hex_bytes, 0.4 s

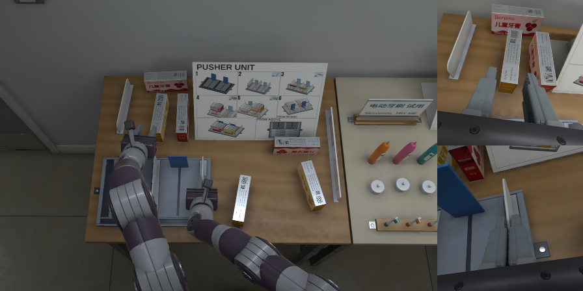R -51 1369 439, -1 59 80, 100 4 -1, 6. L -222 1256 566, 8 61 79, 99 0 -11, 36. Base. Camera 2254, 0 92 38, 100 0 0

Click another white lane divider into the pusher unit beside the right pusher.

7EE8008048057F580E9D18008027FA8008008009D3800800800
